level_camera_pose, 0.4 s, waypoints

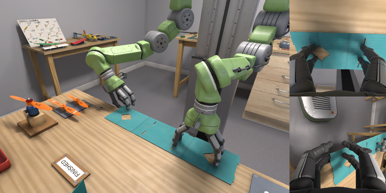R -76 408 655, 53 81 -25, 61 -57 -55, 22, tips 18 -19 147, 18 19 147, -18 19 147, -18 -19 147. L 169 401 388, 0 100 -1, -80 1 59, 116, tips 18 67 147, 18 -66 147, -18 -65 147, -18 67 146. Base. Camera 418, 0 48 88, 100 -1 0
R481602414553581475561443445022t500500500i500500500m500500500r500500500 L542600347500600499420501559116t500500500i500500500m500500500r500500500 B500500500

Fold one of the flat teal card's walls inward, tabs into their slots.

R481602413553581475561443445022 L543602347502600499420502560115t500499500r500498502
